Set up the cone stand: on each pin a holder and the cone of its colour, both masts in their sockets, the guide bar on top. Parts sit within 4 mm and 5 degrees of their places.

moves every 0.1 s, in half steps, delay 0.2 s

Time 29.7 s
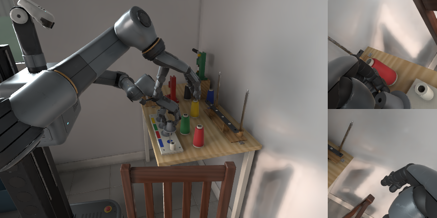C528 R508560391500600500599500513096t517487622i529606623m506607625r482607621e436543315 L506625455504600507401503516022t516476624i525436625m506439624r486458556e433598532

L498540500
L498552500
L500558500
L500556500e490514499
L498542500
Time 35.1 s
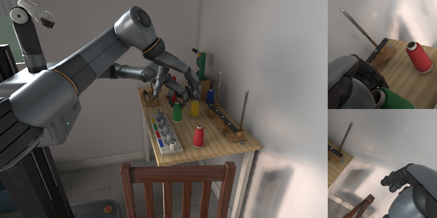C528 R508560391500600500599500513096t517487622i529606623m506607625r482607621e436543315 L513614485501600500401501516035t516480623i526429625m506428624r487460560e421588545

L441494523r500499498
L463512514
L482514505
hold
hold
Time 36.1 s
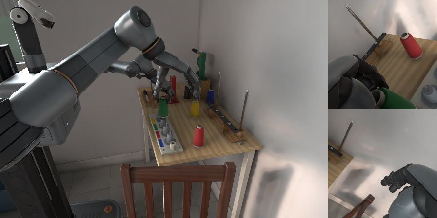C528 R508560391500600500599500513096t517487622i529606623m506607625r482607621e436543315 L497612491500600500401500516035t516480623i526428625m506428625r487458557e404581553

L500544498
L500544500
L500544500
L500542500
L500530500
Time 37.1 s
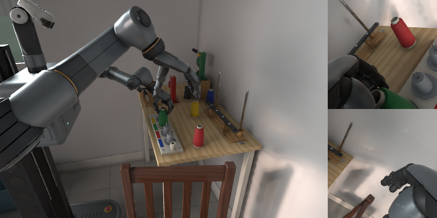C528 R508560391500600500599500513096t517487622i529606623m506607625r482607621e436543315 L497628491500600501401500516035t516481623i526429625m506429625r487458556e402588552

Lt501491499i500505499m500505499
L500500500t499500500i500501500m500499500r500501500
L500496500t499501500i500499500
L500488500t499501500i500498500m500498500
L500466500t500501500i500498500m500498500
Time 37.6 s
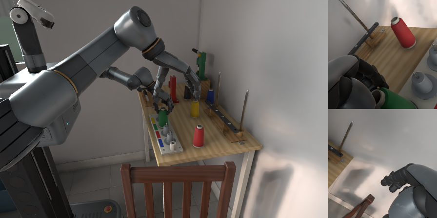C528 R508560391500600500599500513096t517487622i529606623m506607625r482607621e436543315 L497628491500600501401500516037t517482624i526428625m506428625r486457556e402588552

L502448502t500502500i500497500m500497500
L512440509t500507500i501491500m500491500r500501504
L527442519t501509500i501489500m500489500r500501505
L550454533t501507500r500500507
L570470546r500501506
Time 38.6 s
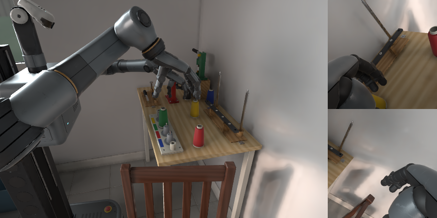C528 R508560391500600500599500513096t517487622i529606623m506607625r482607621e436543315 L518611506500600500401500516060t517492624i527415625m506415625r487460566e414583550

L581516556
L577526552
L568536545
L548542532
L525540519
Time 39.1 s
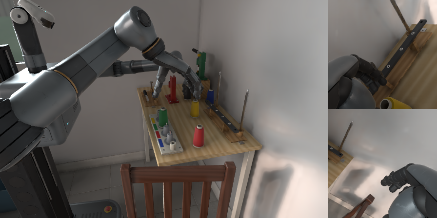C528 R508560391500600500599500513096t517487622i529606623m506607625r482607621e436543315 L539615521499600499401499517060t517492624i527415625m506415625r487460566e427584542

L508524508
L500510502
hold
hold
L500512498t500497500i500503500m500503500
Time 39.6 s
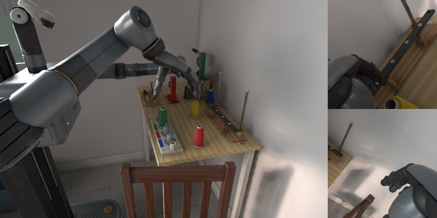C528 R508560391500600500599500513096t517487622i529606623m506607625r482607621e436543315 L544622524500600500401500516060t517492624i527415625m506415625r487460566e432586538

L500526498t500495500i500505500m500505500
L500536498t500495500m500505500
L500536500t500495500i500505500m500505500
L498532500t500496500i500505500m500505500
L500524498t500496500i500505500m500505500
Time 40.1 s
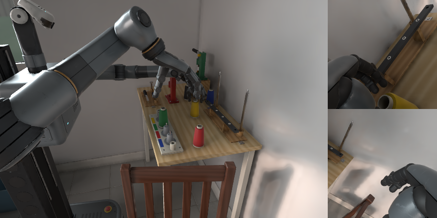C528 R508560391500600500599500513096t517487622i529606623m506607625r482607621e437543315 L544628524500600500401500516051t517487624i527419625m506419625r487460566e432588538

L500514498t500496500i500505500m500505500
L500504500t500496500i500505500m500505500
Lt500496500i499505500m500505500
Lt500501500i500505500m500505500
Lt500499500i500501500m500501500
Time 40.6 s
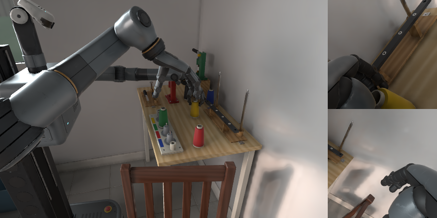C528 R508560391500600500599500513096t517487622i529606623m506607625r482607621e437543315 L544632524500600500401500516039t517483624i526427625m506427625r487460566e431591537

Lt500492499i500503499m500503499r500500499
Lt501483497i500505499m500505498r500500497
Lt501479496i499508498m500508497
L498494500t502481496i499509498r500500497
L492474498t502481496i499511498m500510497r500500497
L484454495
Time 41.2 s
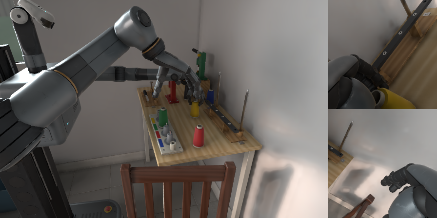C528 R508560391500600500599500513096t517487622i529606623m506607625r482607621e437543315 L544632524500600500401500516036t517481623i526428625m506429625r487460564e431591537

L461442488r500500497
L437440483r500500497e452472543
L421448478e440474545
L415458476e436478541
L413464474r500499498
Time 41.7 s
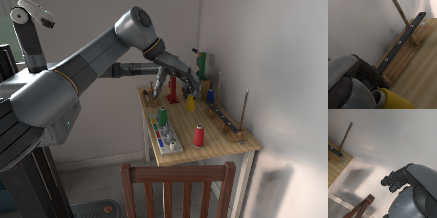C528 R508560391500600500599500513096t517487622i529606623m506607625r482607621e436543315 L534619521501600500401501516035t517481623i526429625m506429625r487460559e425586543

L411468475
L409474475
L408476473r500498499
L411482475
L417490476498500502500
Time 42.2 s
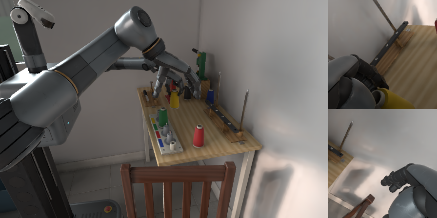C528 R508560391500600500599500513096t517487622i529606623m506607625r482607621e437543315 L513611515501600501401501516035t517481623i526429625m506429625r487459557e406579553

L437506481
L459518488
L482514495
hold
hold
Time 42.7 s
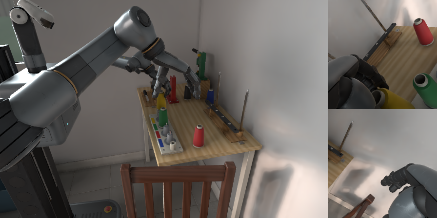C528 R507560391500600500599500513096t517487622i529606623m506607625r482607621e437543315 L494611509501600500401501516035t517481623i526429625m506429625r486457556e389568556

hold
L496500498
L494506496
L494520498
L498536500
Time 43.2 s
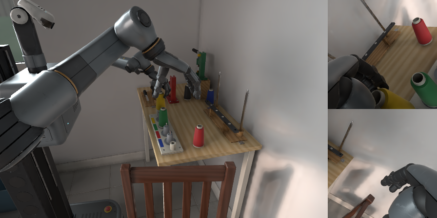C528 R508560391500600500599500513096t517487622i529606623m506607625r482607621e437543315 L493612509500600500401500516035t517481624i526429625m506429625r486457556e389568556

L502544500
L502546500
L500544500
L500540502
L500530500
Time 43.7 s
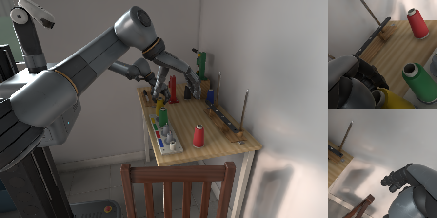C528 R508560391500600500599500513096t517487622i529606623m506607625r482607621e437543315 L493621508500600500401500516035t517481623i526429625m506429625r486457556e389572556

L500520500
hold
hold
hold
hold
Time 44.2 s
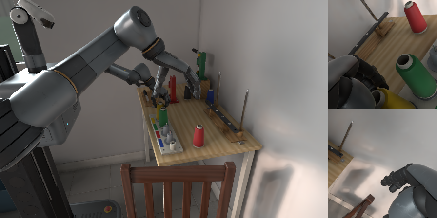C528 R508560391500600500599500513096t517487622i529606623m506607625r482607621e437543315 L493628509500600500401500516035t517481624i526429625m506429625r486457556e389576556

Lt501490499i500505499m500505499
L500500500t500499500i500501500m500501500
L500496500t500501500i500499500m500499500
L500488500t500501500i500498500m500498500
L500466500t500501500i500498500m500498500e502470502
Re498496500 L504444502t500502500i500497500m500497500e502462502
L519434513500496498500t500508500i501491500m500491500r500501504
L537438526498492496500t500509500i501489500m500488500r500501505
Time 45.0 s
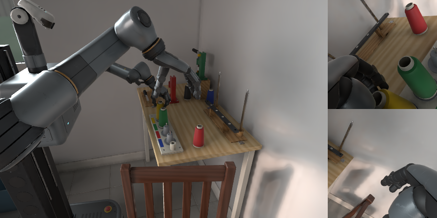C528 R508560391500600500599500513096t517487622i529606623m506607625r482607621e437543315 L493625509500600500401500516040t517483624i526427625m506427625r486457556e389574556

L560450541496486494500t500507500r500501505
L577460552495480490500t500503500r500501505
L583468558493476486500r500501505
L583472560493474484500r500501504
L583476558493472484500
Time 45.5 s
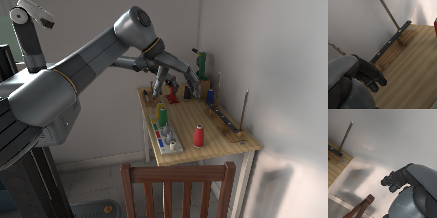C528 R508560391500600500599500513096t517487622i529606623m506607625r482607621e436543315 L505610517505600498400505506060t517492624i527416625m506415625r487459562e395573556

L585480558493470482500r500500501
L585482558493470482500r500500501
L585484558493468482500
L583486558493468480500
L585486558493468480500
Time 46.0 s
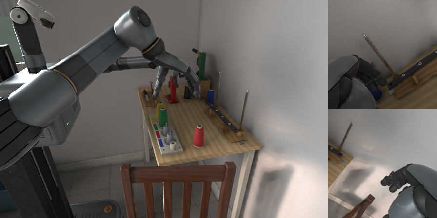C528 R508560391500600500599500513096t517487622i529606623m506607625r482607621e436543315 L528603533520598494404519479060t516492624i527415625m506415625r487460566e409582552

L585488558493468480500
L587490558493468480500e566504461
L587494560493470482500e570500452
L587496560495472484500e575496440
L583506556495476486500e577488432
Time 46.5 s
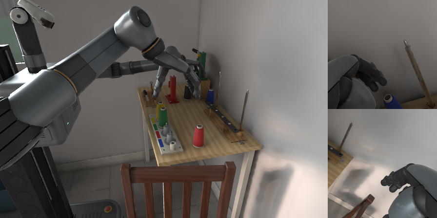C528 R508560391500600500599500513096t517487622i529606623m506607625r482607621e436543315 L552599549537593494418530451060t516492624i527415625m506415625r487460567e425586543

L577512550497480486500e578476426
L558520539499486490500e566472429
L539528526500490494500
L521522517
hold
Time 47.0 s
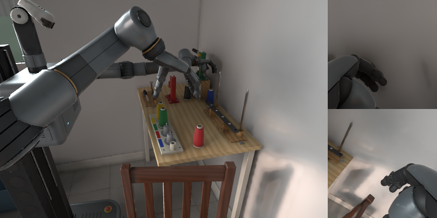C528 R508560391500600500599500513096t517487622i529606623m506607625r482607621e436543315 L571601562547588498432535435060t516492624i527415625m506415625r487460567e446581525

L500502504502498498500
hold
hold
hold
R500506500 L500506498
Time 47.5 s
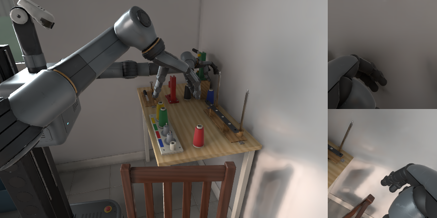C528 R508560391500600500599500513096t517487622i529606623m506607625r482607621e436543315 L575604565549587500436536433060t516492624i527415625m506415625r487460567e451579518

R498520500e500520500 L500520500e500520500
R498538500e500538500 L500538500e500538500
R500550500e500548500 L500550500e500548500
R502552500e498544498 L502552500e500546498
R500548500e498544498 L500548500e500544498
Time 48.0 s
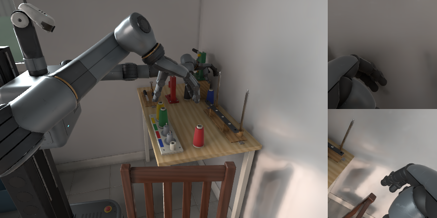C528 R507565391500600500599500513096t517487622i529606623m506607625r482607621e436547315 L575609565549587500436536433060t516492624i527415625m506415625r487460567e451583518

R500540500e500542500 L500540500e500542500
R500532500e502542502 L500532500e498540502
R500518500e504530502 L500518500e498526504
Le498508502
L498496500
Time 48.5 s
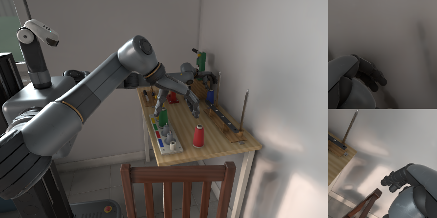C528 R508577391500600500599500513096t517487622i529606623m506607625r482607621e436559315 L575622565549587500436537433060t516492624i527415625m506415625r487460567e451595518

hold
hold
L500516500m500501500
L500530500t500496500i500504500m500505500
L500540500
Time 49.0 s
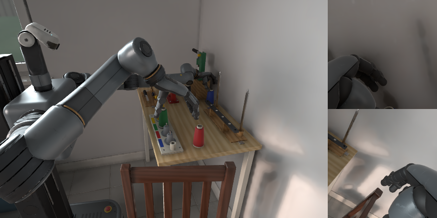C528 R508578391500600500599500513096t517487622i529606623m506607625r482607621e436560315 L575622565549587500436537433060t516492624i527415625m506415625r487460567e451596518

L502540498t500496500m500505500
L502536498t500496500i500505500m500506500
L500526500t500496500i500505500m500506500
Lt500496500i500505500m500506500
Lt500502500i499506500m500506500
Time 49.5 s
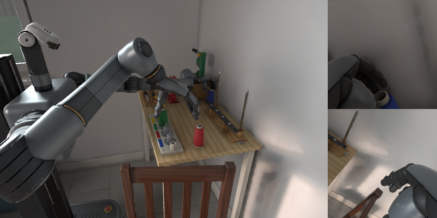C528 R508578391500600500599500513096t517487622i529606623m506607625r482607621e436560315 L575630565549587500436536433052t517488624i527419625m506420625r487460567e453598513

Li499506500m500506500
Li499506500m500506500
L500502500i499506500m500503500
Li499507500m500500499
Lt500495500i500503499m500503499
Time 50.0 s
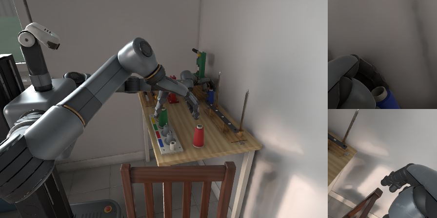C528 R508578391500600500599500513096t517487622i529606623m506607625r482607621e436560315 L575633565549587500436537433043t517488624i526429625m506429625r487460567e453598512

L500500500t501487499i500504499m500506498r500500498
R500500500 L502498498t501480497i499507497m500509497r500500497e504496492
L502488496t501485498i500506498m500507498e504498494
L500474496t501485498i499508498m500508498r500500497e496506506
L496468500r500500497e489512519
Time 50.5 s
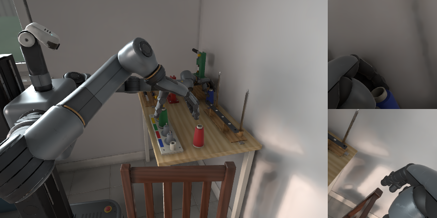C528 R508578391500600500599500513096t517487622i529606623m506607625r482607621e436560315 L575633565549587500436536433039t517487624i525431625m506431625r487460565e453598512

L494468500e489512519
L494464494t501484498m500508498r500500497e485514523
L487454481500502500500t501482497i499508498m500509497
L478440465t502480497i499509498m500510497r500500497
L467436452500502498500t502479497r500499497
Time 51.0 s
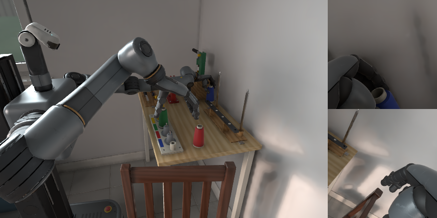C528 R508578391500600500599500513096t517487622i529606623m506607625r482607621e436560315 L574625564549587500436536433038t517487624i525432624m506432625r487460561e451601515

L457440434500504500500
L448450419498506500500
L443460413498508500500r500499499
L441470407498508502500e465534520
L441476407500508502500e469528516
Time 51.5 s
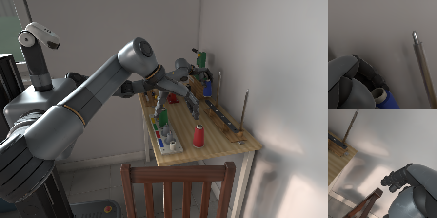C528 R508578391500600500599500513096t517487622i529606623m506607625r482607621e436560315 L565610550550587499434537435038t516487624i525433625m506432625r487459557e441611526

L439482405500510500500e472530509
L439488405498510500500e476530503
L441494405498510502500e482526499
L441496403498510502500e488524495
L439498403498510502500e490524493
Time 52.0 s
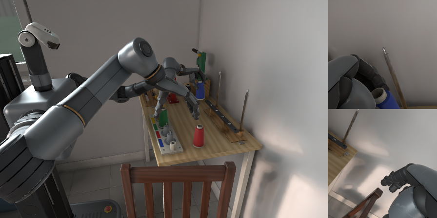C528 R508578391500600500599500513096t517487622i529606623m506607625r482607621e436560315 L549603525550586495430538440038t516487624i525433624m506432625r486458557e432620529

L441498405500510502500e493520490
L441500403500510502500e497518486
L441502405498510502500e499518484
L439504403498510502500
L441504403500510502500
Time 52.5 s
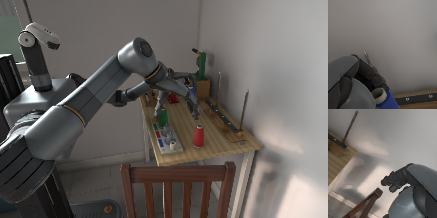C528 R508578391500600500599500513096t517487622i529606623m506607625r482607621e436560315 L533602499549586492425538445038t516487624i525433624m506432625r486458557e429627527

L439506403500510502500
L441508405498508502500
L441514407498508502500
L441520409500508502500e513510471
L450526420e507510476
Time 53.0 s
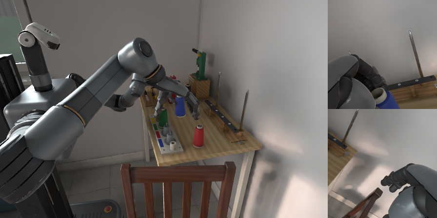C528 R508578391500600500599500513096t517487622i529606623m506607625r482607621e436560315 L516603473548587487421537451038t516487624i525433624m506432625r486458557e431631521

L465532444500504500500e497514482
L480530469e492514492
L491516488
hold
hold
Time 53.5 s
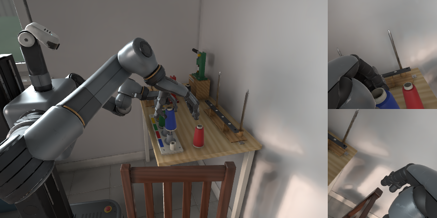C528 R508578391500600500599500513096t517487622i529606623m506607625r482607621e436560315 L505611455548587486419537455038t516487624i525433624m506432625r487458557e431635515

hold
L502504500502500508500
L506510498503500512500
L504522498502500508500t503479497m500511496r500499500
L500536500
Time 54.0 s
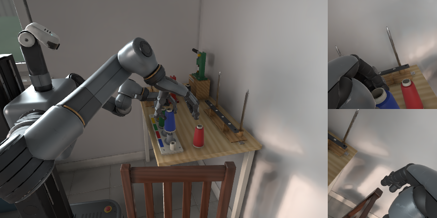C528 R508578391500600500599500513096t517487622i529606623m506607625r482607621e436560315 L505612455545588486418535455038t516487624i525433624m506432625r486458557e432635515

L498544500
L500544500
L500544500
L500542500e477510513
L500532500e483504513
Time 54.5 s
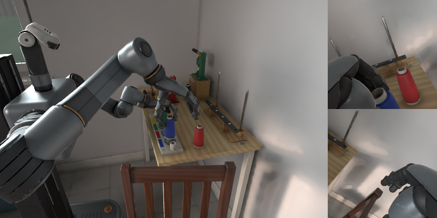C528 R508578391500600500599500513096t517487622i529606623m506607625r482607621e436560315 L506621455542590487417533455038t517487624i525433624m506433625r486457556e428638515

L500518502
L498508500
hold
hold
L500500500
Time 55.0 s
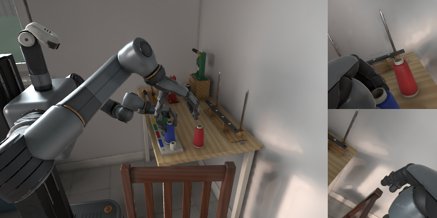C528 R508578391500600500599500513096t517487622i529606623m506607625r482607621e436560315 L506629455542590487417533455038t517487624i525433624m506433625r486457556e424639517

Lt501484498i500506499m500508497
Lt500494500i500502500m500503499
L500496500t500501500i500499500m500499500
L500492500t500501500i500499500m500499500
L500486500t500501500i500498500m500498500
L500468500t500502500i500497500m500498500
L502450500t500505500i501493500m500493500r500501502
L518444499502500506500t500508500i501485500m500485500r500501505
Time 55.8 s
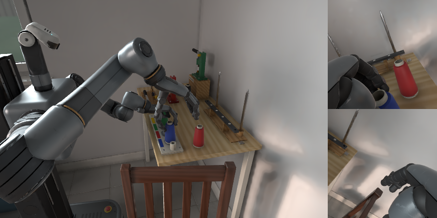C528 R508578391500600500599500513096t517487622i529606623m506607625r482607621e436560315 L506627455542590487417533455041t517489624i525431625m506431625r486457556e424639517

L540454498503498512500t500505500r500501505
L564472495505496520500t500501500r500501505e566454465
L582486492509496528500t500497500r500501505
L586496492512496531500t500496500r500501504
L584504492510494534500r500501503
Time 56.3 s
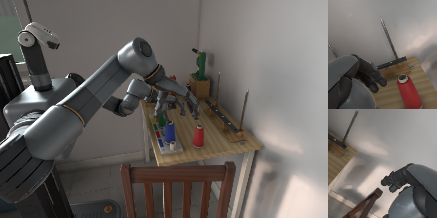C528 R508578391500600500599500513096t517487622i529606623m506607625r482607621e436560315 L511616455537592488415528455062t517495624i527417625m506417625r487458561e437632510

L584514494510494532500
L582522494509496528500
L564530497507496518500r500500501
L540534500505498510500
L518524501
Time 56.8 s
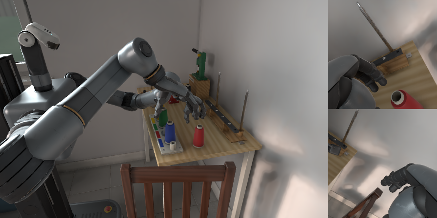C528 R508578391500600500599500513096t517487622i529606623m506607625r482607621e436560315 L535618453504600499412503452060t517492624i527416625m506415625r487460566e453615496

hold
hold
hold
L498514500t500498500i500502500m500503500
L496528500t500496500i500505500m500505500
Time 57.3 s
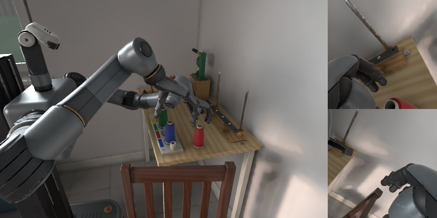C528 R508578391500600500599500513096t517487622i529606623m506607625r482607621e436560315 L540622453500600500412500452060t517492624i527416625m506415625r487460567e454613492

L496536500m500505500
L498538500t500496500i500505500m500505500
L498532498t500496500i500505500m500505500e492512508
L500524498t500496500i500505500m500506500
L500512500t500496500i500505500m500506500
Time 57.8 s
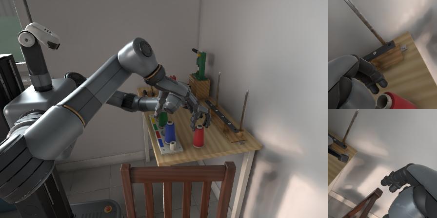C528 R508578391500600500599500513096t517487622i529606623m506607625r482607621e436560315 L540630453500600501412500452051t517488624i527420625m506421625r487460567e452617493

Lt500496500i499505500m500506500
Lt500496500i499506500m500506500
Lt500495500i499506500m500503500
Lt500498499i500501499
Lt500491498i500503499m500504498r500500499
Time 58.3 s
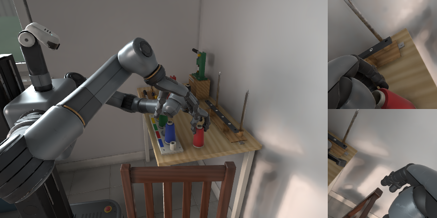C528 R508578391500600500599500513096t517487622i529606623m506607625r482607621e436560315 L540633453500600501412500452039t517483624i526428625m506429625r487460567e452618494

Lt501484497i500506498m500507497r500500497
Lt501480496i499509498m500509496
L498492502m500509497r500500497
L494470504i499510498m500510497r500500497
L488446507500504500500r500500497
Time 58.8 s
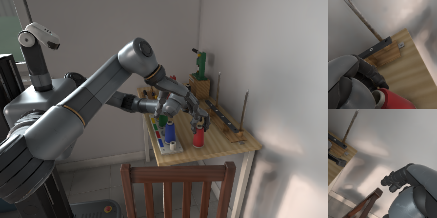C528 R508578391500600500599500513096t517487622i529606623m506607625r482607621e436560315 L540633453500600501412500452035t517481623i526429624m506430624r487460564e452618494

L471430516500512500500r500500497
L453422524500520500500
L442424533500528500500i499509498m500509497r500500497
L438430535500532502500
L440440535500534502500e484498549
